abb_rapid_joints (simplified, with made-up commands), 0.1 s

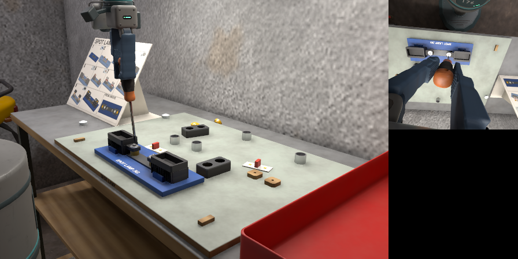R joints 14 -1 126 1 54 2, 384 -85 230, 1 1 -100, 27 96 1, 31. Torso joints 133. Base. Camera -69 -811 362, 65 70 -30, 73 -68 0
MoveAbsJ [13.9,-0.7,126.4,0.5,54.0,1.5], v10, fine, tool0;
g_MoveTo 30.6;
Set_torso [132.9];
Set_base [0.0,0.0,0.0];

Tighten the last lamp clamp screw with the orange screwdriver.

MoveAbsJ [15.3,-1.2,126.9,0.2,54.3,-27.8], v80, fine, tool0;
g_MoveTo 21.4;
Set_base [0.0,-0.1,0.0];
